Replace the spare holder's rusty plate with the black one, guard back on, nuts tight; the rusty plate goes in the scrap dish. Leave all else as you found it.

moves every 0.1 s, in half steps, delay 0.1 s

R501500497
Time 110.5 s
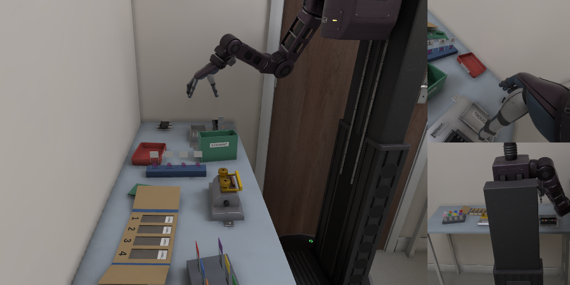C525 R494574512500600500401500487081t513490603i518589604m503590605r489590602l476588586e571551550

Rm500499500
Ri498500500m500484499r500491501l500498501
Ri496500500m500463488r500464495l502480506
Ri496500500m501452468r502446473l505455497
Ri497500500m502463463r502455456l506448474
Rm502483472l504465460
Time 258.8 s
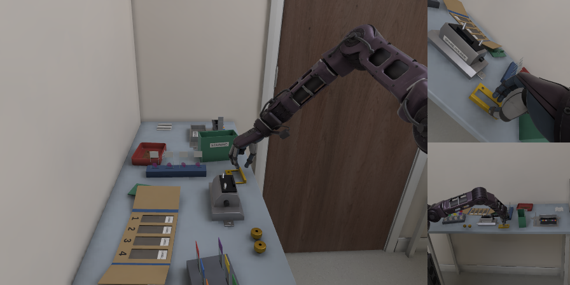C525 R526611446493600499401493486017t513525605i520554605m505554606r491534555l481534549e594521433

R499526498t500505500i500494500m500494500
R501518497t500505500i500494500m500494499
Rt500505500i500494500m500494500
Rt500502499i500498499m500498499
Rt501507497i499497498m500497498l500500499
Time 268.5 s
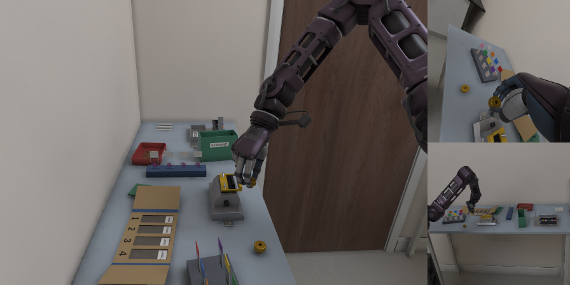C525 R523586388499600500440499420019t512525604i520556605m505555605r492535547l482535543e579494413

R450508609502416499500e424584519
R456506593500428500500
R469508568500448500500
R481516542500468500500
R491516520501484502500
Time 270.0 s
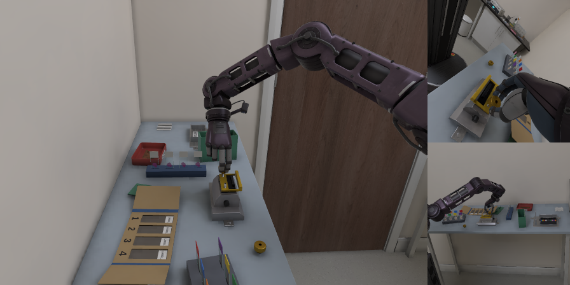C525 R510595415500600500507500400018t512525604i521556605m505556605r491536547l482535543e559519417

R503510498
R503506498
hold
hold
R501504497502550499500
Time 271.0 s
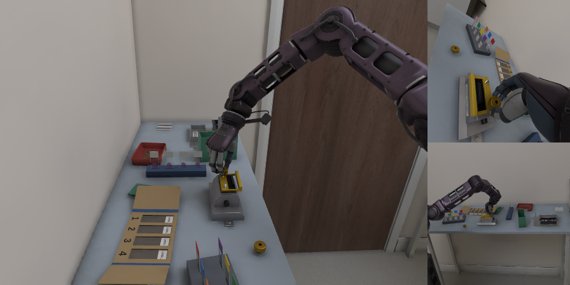C525 R510597415499600500430500429018t511524604i521555605m505554605r491536547l482535543e571511421

R499504498499636498500
R499504498499634498500
R499504498500634500500t505522492m499492497e487490487
R500504500500634500500
R497504499500636500500e445510475
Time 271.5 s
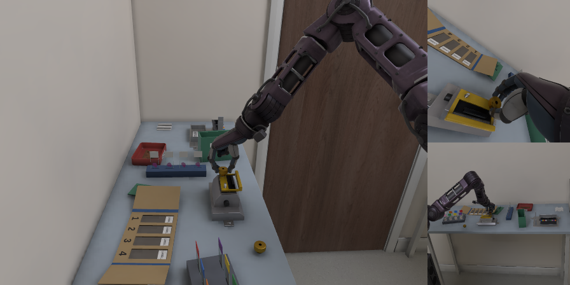C525 R510597415500600500406500533018t511524604i521554605m505554605r491536547l482535543e576502419

R497504499500634500500t504517495i498494498m500494498e434518473
R498504501502636499500t501506499i499498500m500498500e427532473
R500504500502618499500t500499500i500501500m500501500
R500504500499534498500t500498500i501503500m500504500
R500504500500442500500t500496500i501505500m500506500
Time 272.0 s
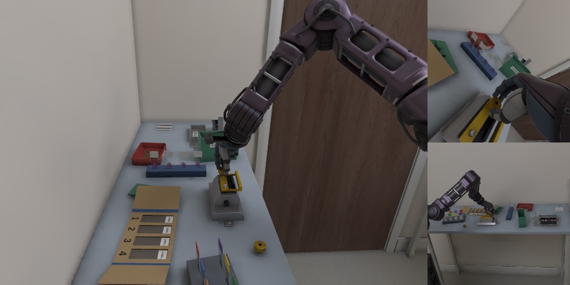C525 R510597415500600501481499598021t511521604i520555605m504555605r491536547l482535543e561507412

R504500500500384500500e581502558
R505498497500368500500i500502500
R502498496500366500500t500500499e579498540
R500500496500366500500t501499500i500501500r500499503l500499503
R500498496501366502500i499501500m501501500
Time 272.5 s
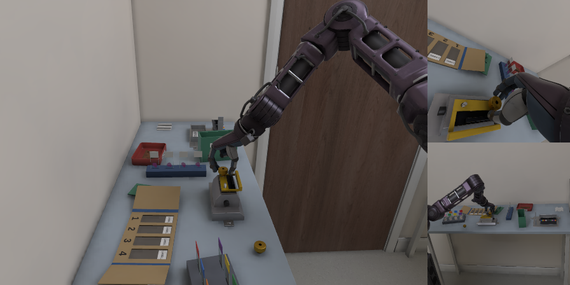C525 R510598415500600500409500540029t511518604i521559605m504560605r491536547l482535543e576507422

R498496497499366503500i499502500r500498506l500498505e476480477
R501498497500368500500t501500500r500500503l500500503
R503500498501368497500t501505500i500497500m500495500r500499505l501499504
R502500496499368498500m500495500
R502500496499368498500t500505500m500495500r500499503
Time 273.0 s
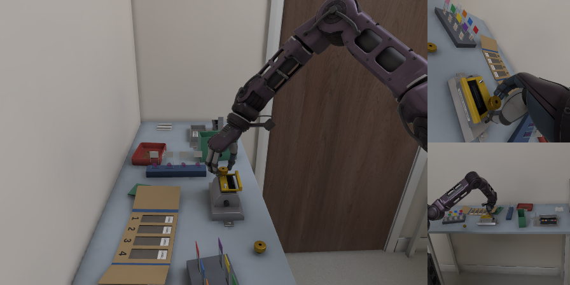C525 R510597415500600501424501434027t513519604i520559605m505559605r492534553l482533548e571505418

R502500496499368498500t500504500i500497500m500495500l500500501
R502500496499386498500t500504500i500497500
R502498496499468498500t500504500i500501500m500501500
R503498498500560500500t500507498i499498499m500497498r500500499
R505496497498618501500t501515495i499494498m500493497r500500498l500500498
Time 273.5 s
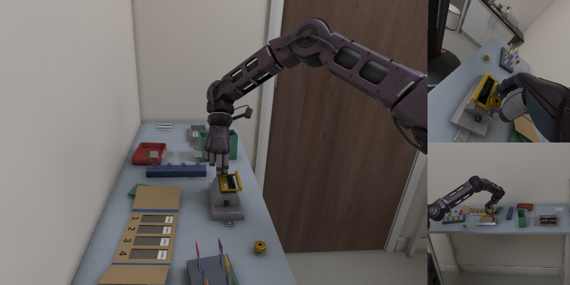C525 R509598415500600501486501401021t513523605i520558605m505555605r492534555l482533550e558517416

R505498497498632501500t502521492i498489497m499489495l501500498
R502498496498636501500t504520493r500500497
R501496494500636500500t505520493m500490496l501501498
R501496494500636500500m500492497r500500498
R500498496500636500500t506521493r500500498l500500498
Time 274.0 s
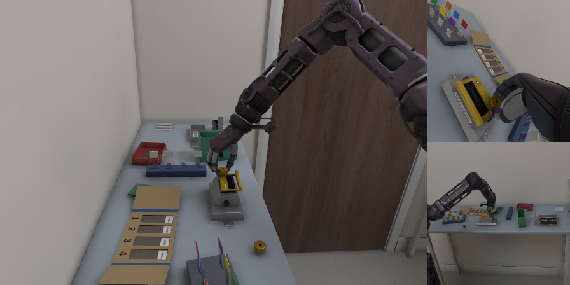C525 R510598416500600501406500466017t510524604i520555604m505552604r492534552l482533547e574505419

R501498494498636501500r500500498l500500498
R500498496500634500500e483524506
R500498496500634500500t507522492r500500498l500500498e445512480
R498496497500634500500t505517495i499494499m500494498l500500499
R498498497501634502500t502506499i500498500m500498500r500501500e410500443
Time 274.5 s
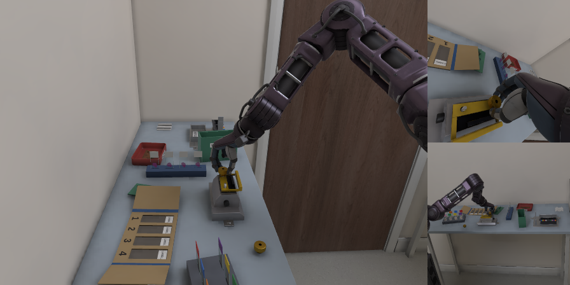C525 R510598415500600500429500571017t510524604i520555604m504552604r492534550l482534545e573507420

R496498498501618502500t500499500i500501500m500501500r500500501l500500501
R496498498502534499500t500497500i500504500m500503500
R499498498500442500500t501496500i500506500m500505500
R502498499500384500500t503495500m500507500r500500502l500500501e582498557
R503498498500370500500t504497500i500502500m501506500r500500503l500500502
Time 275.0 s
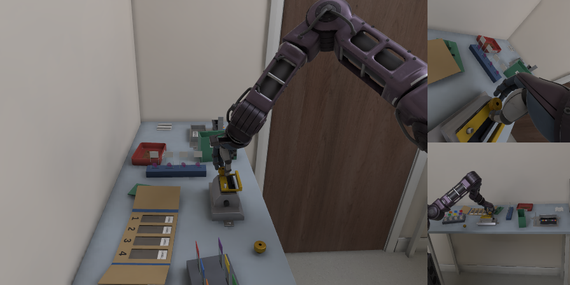C525 R510598415500600500453500588027t510519605i520559605m504556605r492534550l482534545e564507415

R502498496500368500500r500500503l500500503e578498539
R501500494500366500500t501500500r500501503
R500500496500368500500t500501500r500500502
R498498497500368500500t500501500r500500502l500500501
R499498498500368500500e452496476
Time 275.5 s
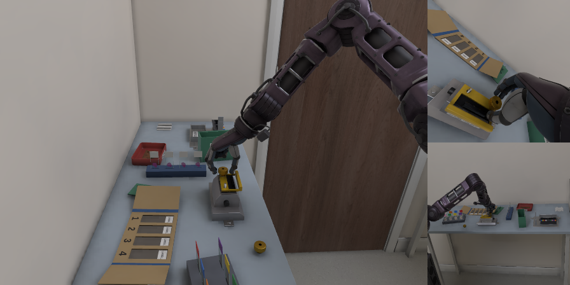C525 R510598415500600501400500496032t512517604i520561605m505561605r492534554l482533548e578505421

R501498497500368500500l501499502
R505500497499368498500
R504500495499366498500t500505500i500496500m500496500
R502500496499368498500
R502498496499378498500t500505500m500496500
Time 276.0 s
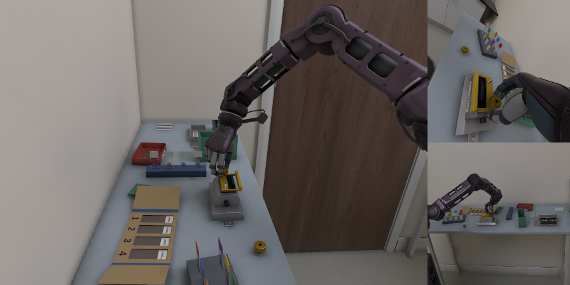C525 R510598415499600501461501408027t513519604i520559605m505560605r492534555l482532550e565510418

R502498496499418498500t500504500i500497500m500496500
R502498496499464498500t500504500i500501500m500496500
Rt500499500m500496500
Rt500505499i500498500m500499500l500500499
Rt501513496i499493499m500495498r500500498l500500498
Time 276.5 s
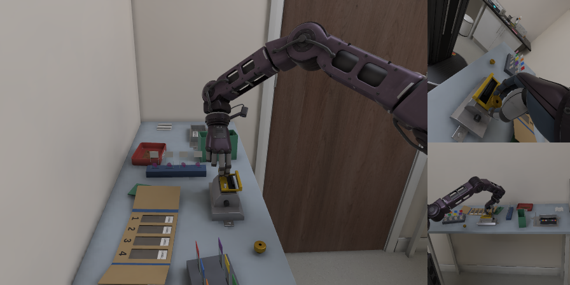C525 R510598415500600500508500400022t513522605i520559605m505556605r492534555l482532550e556519415

R502498499500528500500t501511497i500495499m500497498e512488504
R502498499500574500500m500496498r500500497l501500498
R502498496501614502500t501512497i499495499m500495498l501500498
R502498496501630502500t501514496i499493499m500493498r500500498
R501498497498632501500t502516495i499493498m499493497r500500498l500500498
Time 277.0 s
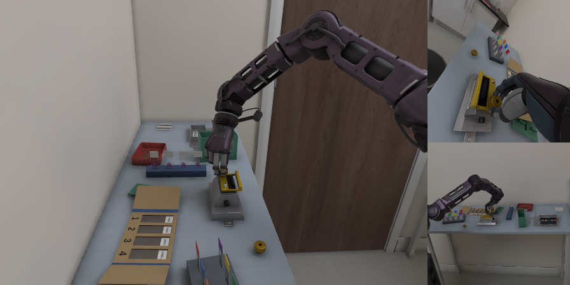C525 R510598415500600501456500410019t512524604i520556605m506555605r492534552l483533547e563513417

R499498498498632501500t503519494i499492498m499492497r500500498l500500498
R499498498500634500500t504521492i498492497m499491496r500500498
R499498498502634499500m500492497r500500498l500500498
R499498498502634499500r500500498l500501498
R498498497502632499500
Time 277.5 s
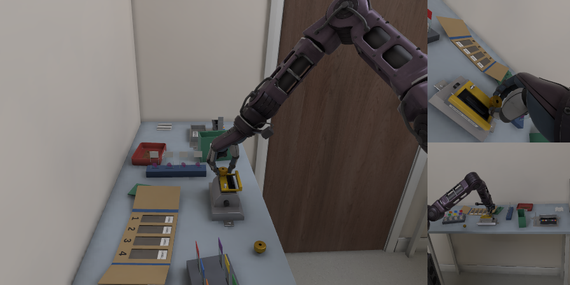C525 R510598415500600500400500502018t513524604i520556605m505554604r492533550l482533545e577504420

R497498499500632500500e465526500
R497498499501630502500t502520493i499491498r499501499l500501499
R497498499503632501500t501510497i499495499m500496498r500501500e409500448
R496498500503632501500t499500500i500499500m499500500r500500501l500499500
R497498499502580499500t500498500i500502500m500502500r500499501l500499501
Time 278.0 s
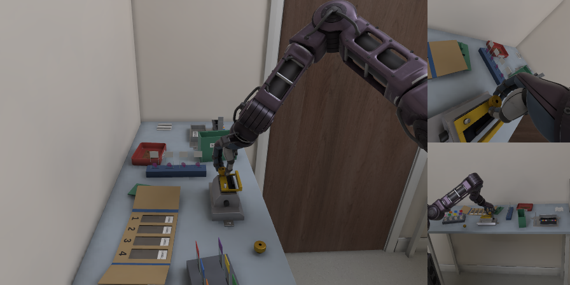C525 R510598415500600500458500591019t513524604i520556605m505554604r492534548l482534543e568508418

R497498499500484500500t500497500i500505500m500505500
R498498501500404500500i500505500e565500544
R502498499500370500500i500501500
R502500496500366500500e587504550
R500500496501366502500
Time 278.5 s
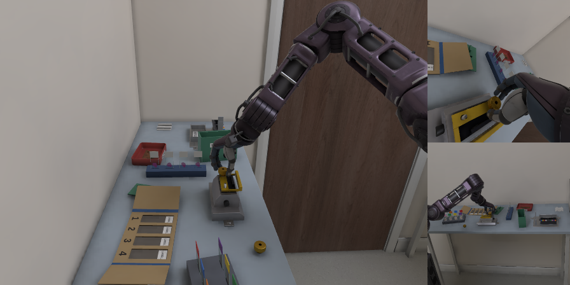C525 R510598416501600500427501568028t513519604i520560605m505559604r492533549l482533544e571509420

R498500497501366502500t500499500i500501500m500501501r500500503l500500502
R499498498501368502500t500498500l500500503
R499496498500366500500l501499503e449472459
R500496496500368500500m500501500r500500502l501499502
R502500496499366498500t500505500i500496500m500495500r500501504l500500503
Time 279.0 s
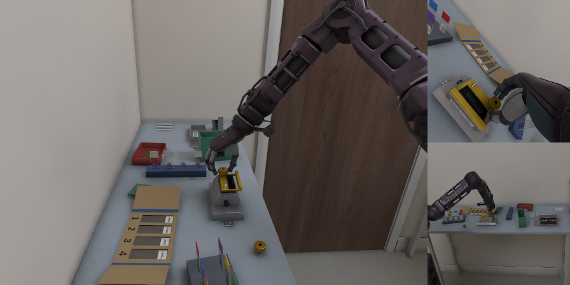C525 R510597415499600501407500463030t513518604i520560605m505560605r492533552l482533547e575504419

R501500497499368498500
R503500498499368498500e428560486
R502500496499370498500t500504500i500496500m500495500
R502500496499422498500t500504500i500501500m500499500
R502498496499518498500t500503499i500499500m500498499
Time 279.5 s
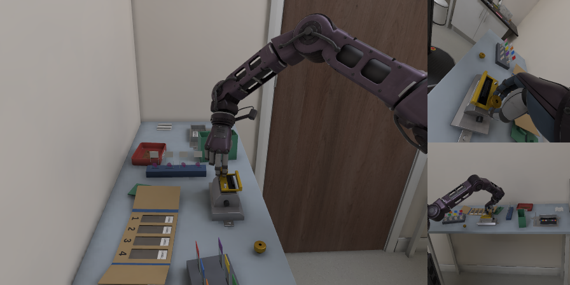C525 R510598415500600501491501400021t513523605i520557605m505555606r492534556l482533550e559515415

R503498498500596500500t500511497i499495499m500496498r500500498l501500499
R505496497498628501500t501518494i499490498m500492497l501500498
R502496496498634501500t503520493i499490497m500491496r500500497
R502496496500634500500t505520493i499490497m500490496l501500498
R502496496500634500500r500500498l500500498
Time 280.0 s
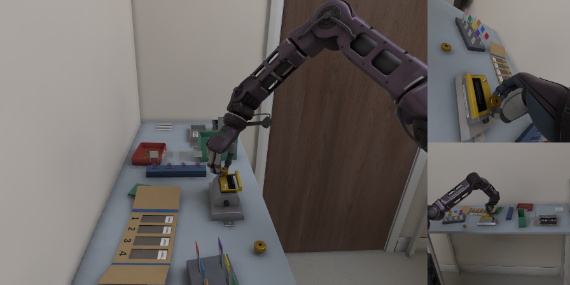C525 R510598416500600500422500438017t510524604i520556605m505553605r492534553l483533548e569507418

R501498494500634500500m500493497r500500498
R501498494500634500500t506521492r500500498l500500498
R501498494500634500500e512542530
R500496496500634500500t507521492r500500498l500501498e470532505
R498496497500636500500e432510474
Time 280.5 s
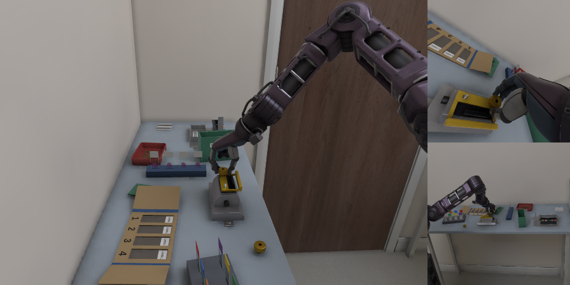C525 R510598416500600500410500543017t511525604i521555605m505553604r492534551l482533545e579508424

R495496496501634502500t503511497i499496499m500496499l500500499
R495498496501634502500t499500500i500499500m500500501r500500501l500499501e404498437
R495498496501580502500t500498500i500502500m500502500
R496498498500486500500t501497500i500505500m500504500
R500498500500408500500t503496500i500507500m500506499r500500502l500500501
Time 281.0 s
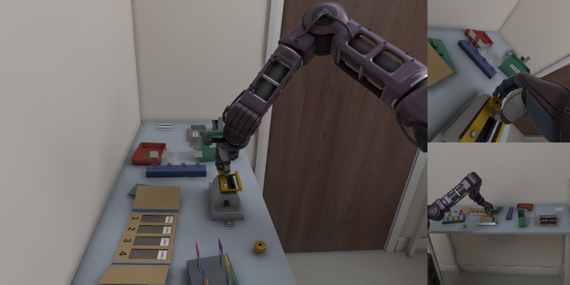C525 R510598415500600500478500598022t508521604i521556605m505555605r492534551l482533545e561509414

R504498500500374500500t504496500i500504500m500506500r500500503l500500501e593510563
R504498495500368500500t504497500r500500503l500500501
R501498494500366500500t502499500r500500503l500500501e567488524
R500500496500368500500i499500500l500500501
R499498498501368502500t500501500l500500501
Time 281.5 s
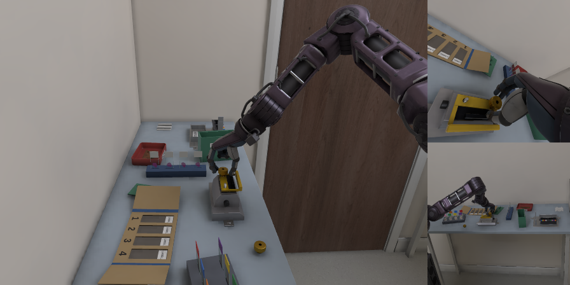C525 R510598415500600500404500529032t513517604i521561605m505561605r492534554l482533547e579510425

R498498497501368502500l500500501e441466450
R498498497500366500500l501500501
R501500494499368498500l501500501
R502498496498368497500l500500501
R505498497499368498500t499504500i500491500m500495500l500500502
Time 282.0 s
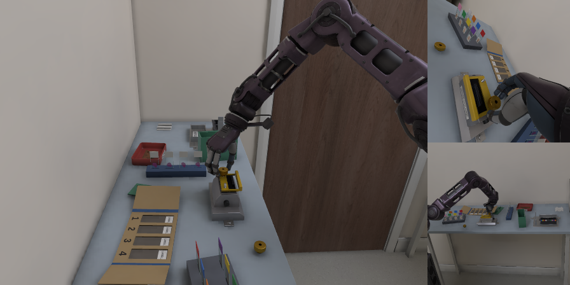C525 R510598415499600501432500426031t513517604i520561605m505561605r492534555l482533548e568505416

R504500495499368498500
R502500496499396498500t500504500i500496500e450560491
R501498497499444498500t500504500i500502500m500495500
R503498501
R504498500500498500500t500504500m500496500
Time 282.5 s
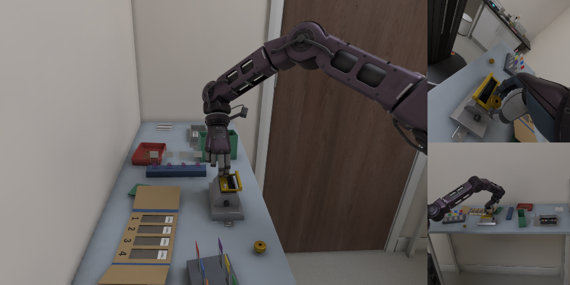C525 R510598415500600500507500400022t513522604i520558606m505556605r492534555l482533550e555518414

Rt500501500m500500499
R502498496500508500500t501506498i499495499m500495498
R502498496500550500500t502515496i499491498m500491497r500500498l500500498
R503498498500596500500t502521493i499488497m500488496l501500498
R503498498500626500500t502514496i499493498m500492497r500500497
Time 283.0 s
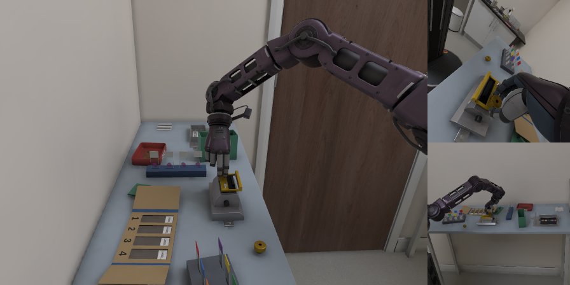C525 R510598415500600501487501401019t512524604i520556605m505554605r492534554l482533549e557517415

R503498498499632503500t502516495i499493498m499492497l501500498
R501498497501632502500t503518494i499492498m499491496r500500498
R501498497500634500500t504521493i499491498m499490496r500500498l500500498
R501498497500634500500r499500498l500500498
R501498497500634500500t504521492r499500498
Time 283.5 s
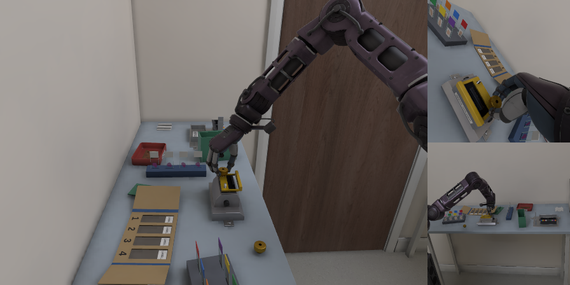C525 R510598415500600500405500468018t512524604i520555605m505553605r492534551l483533546e573505419

R501498497500632500500r500500498l500500498
R499498498500632500500e487532513
R499498498500632500500e446518484
R496498498502634499500t502516495i499493498m500493497r500501499l500501500
R496498498503634501500t500506498i499498499m500498499r499500500e405498441
